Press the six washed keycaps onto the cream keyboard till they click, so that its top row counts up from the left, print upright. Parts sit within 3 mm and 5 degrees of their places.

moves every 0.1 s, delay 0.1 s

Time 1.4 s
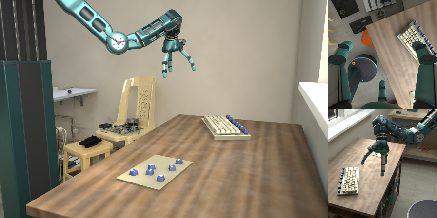C511 R512518584519598508532502405148t500416653i573542653m427542653e449488545

hold
B502500506
B508500521
B515501539
R501501501 B521501552
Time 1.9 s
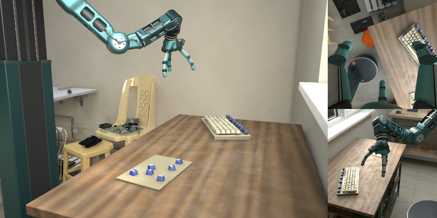C511 R512518588519598509536502407148t500416653i573542653m427542653e450488546

B522501555
B519501548
B513500533
B505500514
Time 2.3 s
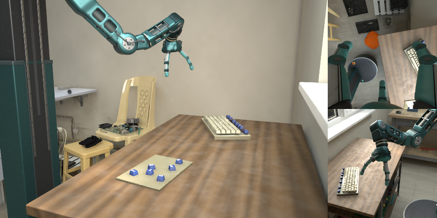C511 R511519607516598512550502413148t500416653i573542653m427542653e456488556

R498498499
hold
hold
hold
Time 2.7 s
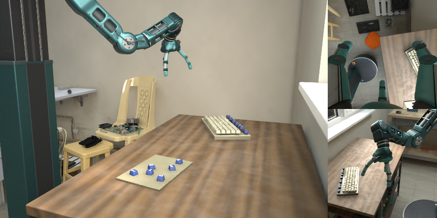C511 R510518607517598512550502414148t500416653i573542653m427542653e456488556

hold
hold
hold
R499501500t500503500i497498500m503498500
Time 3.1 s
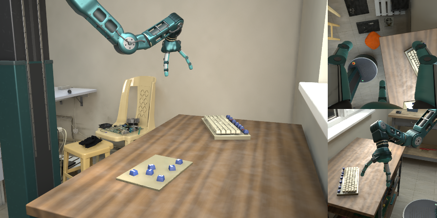C511 R511518607517598512550502414148t500416653i573542653m427542653e456488556

R500503500t500509500i493496500m507496500
Rt500512500i490494500m510494500
R500502500t500510500i491495500m509495500
Rt500507500i491495500m509495500
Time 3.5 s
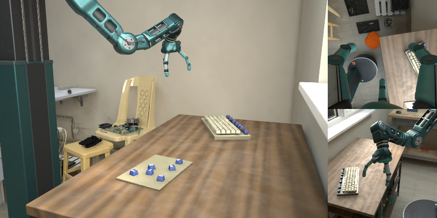C511 R511519607516598512550502414128t500428653i562536653m438536653e456489556

Rt500505500i491495500m509495500
Rt500505500i491495500m509495500 B500500501
Rt500506500i491495500m509495500 B502500511
Rt500507500i490495500m510495500 B506500528
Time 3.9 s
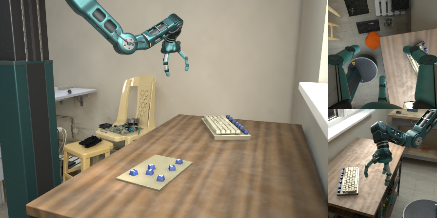C511 R510519608516598512551502414107t500435653i552530653m448530653e456489557

Rt500508500i490494500m510494500 B509500544
R501501502t500508500i490494500m510494500 B510500549
Rt500508500i490494500m510494500 B509500541
R500499500t500508500i490494500m510494500 B505500524
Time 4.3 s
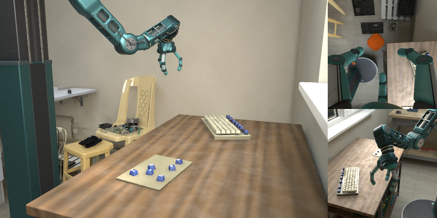C511 R503520624515598514562502421082t500445653i540523653m460523653e456489565

Rt500508500i489494500m511494500 B507500507
R499498497t500511500i489494500m511494500 B518500499
R501500498t500512500i489493500m511493500 B533500498
Rt500512500i489493500m511493500 B541500500
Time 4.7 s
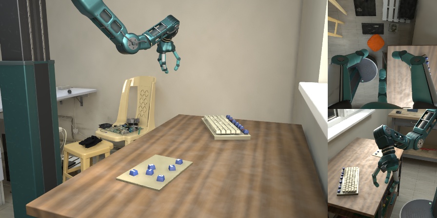C511 R506518624515598514563501422058t500455653i529517653m471517653e459489566

Rt500513499i489494499m511494499 B537500500
Rt500513499i494497499m506497499 B524500500
Rt500513500i496497500m505497500
Rt500512500m502499500
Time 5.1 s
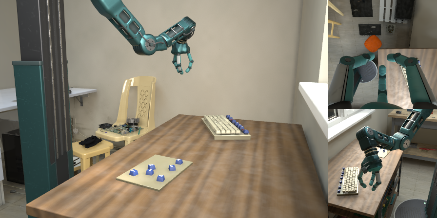C511 R523520623513598514563503422029t500474652i518510652m482510652e474488564

Rt500505498i490494496m510494496
Rt500501500i499499500m501500500
Rt500504499i496497498m504498498
Rt500514495i487492492m513492492
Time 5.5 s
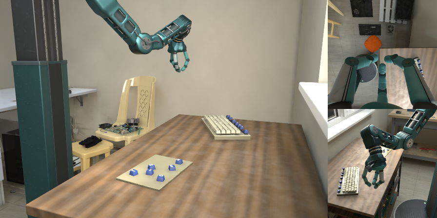C511 R520519623515598514563502422018t500480652i513508651m487508651e474489565

Rt500501501i503502501m497502501
hold
hold
Rt500498501
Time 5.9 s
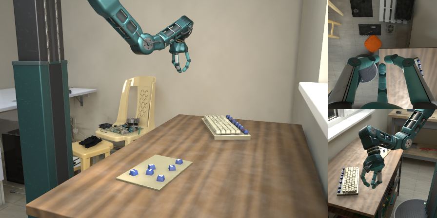C511 R520519623515598514563502422017t500482652i514508651m486508651e474489564

R502500499500500499500
R500499497501500497500
R497497491503499494500
R495495482504498489500
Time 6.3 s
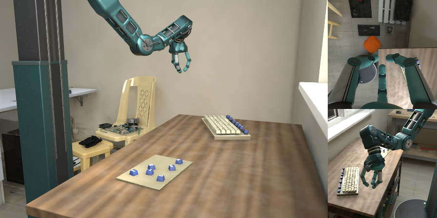C511 R520519621519597516563501422021t500481653i516509652m484509652e472491563

R495496469503497484500
R496501454501496480500
R499507443499496479500
R501511438496498481500
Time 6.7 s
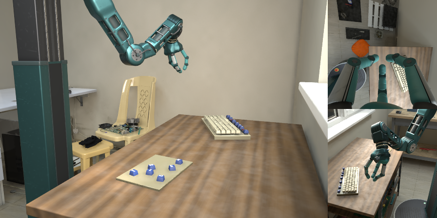C511 R519519603544587521565485426021t500481653i516509652m484509652e460504550

R502513437493500484500
R503514438490502487500
R504514438489503488500
R504513438488504490500
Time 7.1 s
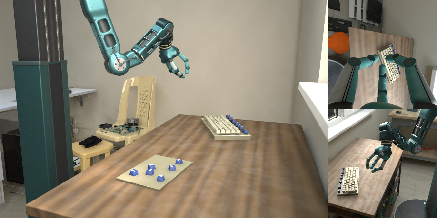C511 R521524576562578511559463428021t500481653i516509652m484509652e446511537

R503513438487504492500
R502512437486505493500
R500512437485505495500
R499512437484505497500
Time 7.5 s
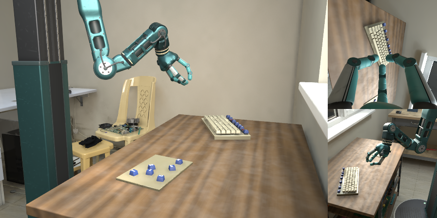C511 R522529549570571492550444434021t500481653i516509652m484509652e436513530

R498511438484505498500
R497511438484505500500
R496512438483505502500
R494512437483505503500
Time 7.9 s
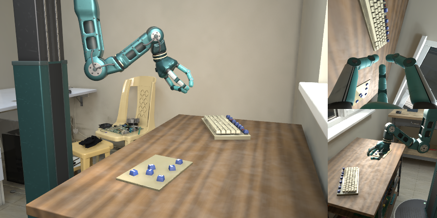C511 R520533522569567472546430446021t500481653i516509652m484509652e431514528

R492512437484505505500
R491511438484505507500
R490511438485505509500
R489512438486504511500
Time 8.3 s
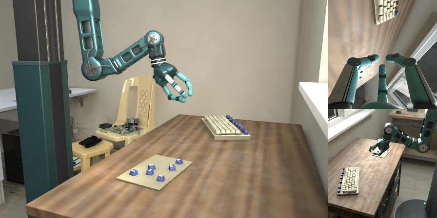C511 R516538495561564454550423459021t500481653i516509652m484509652e431514527

R488513438487503513500
R488512438489503514500
R487513438491503515500
R488513438493502517500
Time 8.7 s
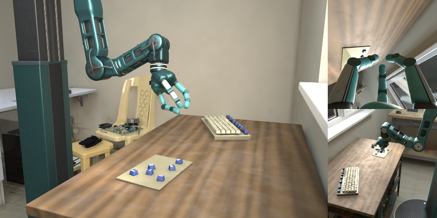C511 R510543468547566441563429469021t500481653i516509652m484509652e437513522

R489514438495500519500
R490516438498499520500
R491520440501497521500
R494523445504495521500
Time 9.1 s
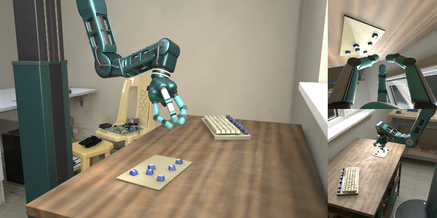C511 R505551442528575440582448474021t500481653i516509652m484509652e450508510

R496524456505495519500
R498522470506495515500
R500517483505496511500
R500510492504498507500
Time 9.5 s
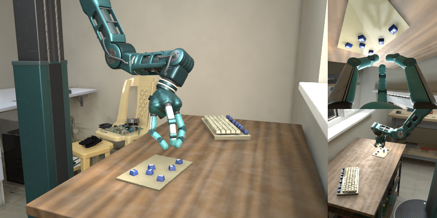C511 R504561428514584448593470477021t500481653i516509652m484509652e462499497

R500505497502499504500
R500502499
hold
hold
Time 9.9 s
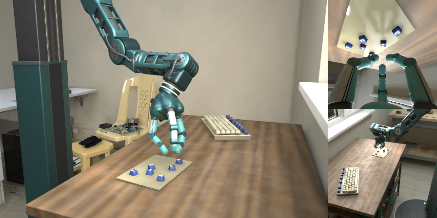C511 R503562428512586450594474477021t500481653i516509652m484509652e464497495

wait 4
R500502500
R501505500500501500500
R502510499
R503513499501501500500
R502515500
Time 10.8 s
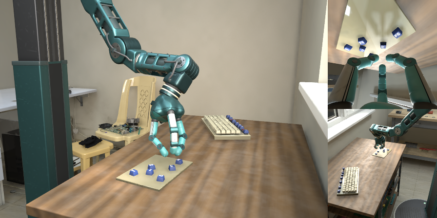C511 R504565427511586450594474476021t500481653i516509652m484509652e466495493

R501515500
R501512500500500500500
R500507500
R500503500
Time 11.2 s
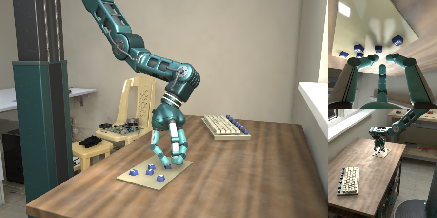C511 R504571427510586450594475476021t500481653i516509652m484509652e468493492

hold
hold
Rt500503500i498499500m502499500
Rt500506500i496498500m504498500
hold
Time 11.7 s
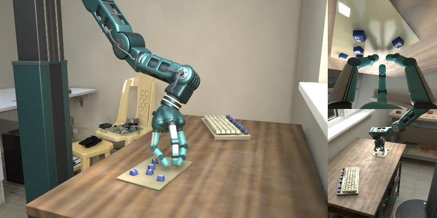C511 R504571427511586450594474476019t500483653i515509652m484509652e468493491

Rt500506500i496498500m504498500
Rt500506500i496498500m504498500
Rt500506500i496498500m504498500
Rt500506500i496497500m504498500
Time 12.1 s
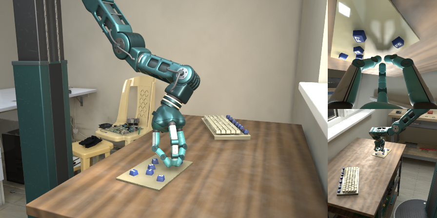C511 R504571427511586450594474476007t500491653i511506653m489506652e468493491

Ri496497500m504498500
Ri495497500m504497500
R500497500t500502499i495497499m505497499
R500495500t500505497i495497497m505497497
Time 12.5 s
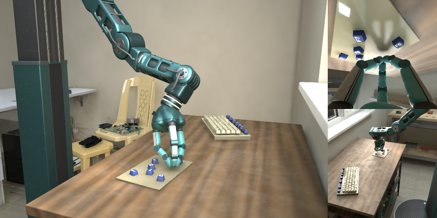C511 R504571427510586450594474476000t500493654i508505654m492505653e468493492

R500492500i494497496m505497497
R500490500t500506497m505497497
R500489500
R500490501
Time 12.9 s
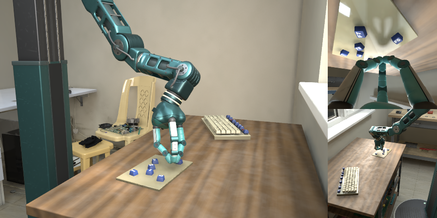C511 R504568427511586450594474476000t500494653i507504653m492504653e466495493

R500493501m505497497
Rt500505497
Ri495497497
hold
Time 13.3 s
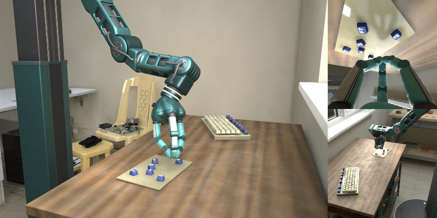C511 R504565428510586450594474476000t500494653i507504653m493504653e466495493

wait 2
R499497501499501500500t500503498i497498498m503498498
R497495503t500496499i502501499m498501499
R489495511500501500500t500489500i508505500m492504500
R480496519t500488500i509505500m491505500
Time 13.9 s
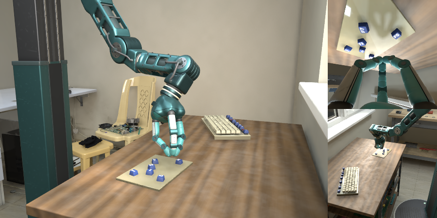C511 R502564429510586449593474475005t500489652i509505652m491505652e463498496

R475499524501499501500
R475504523501497501500
R483508516500497500500
R491510509499497499500t500501500
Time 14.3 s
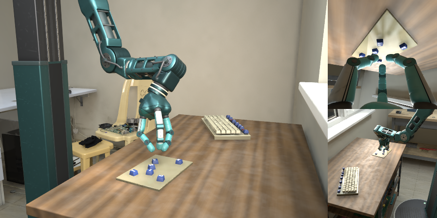C511 R493565438511586450594475477022t500481653i517510653m484510652e452506505

Rt500501500
hold
hold
R500501500
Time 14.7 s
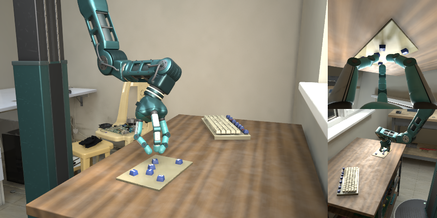C511 R492566439512586450594474479022t500481653i517510653m483510652e451507506

hold
R500500500
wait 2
R500502500
R500505500
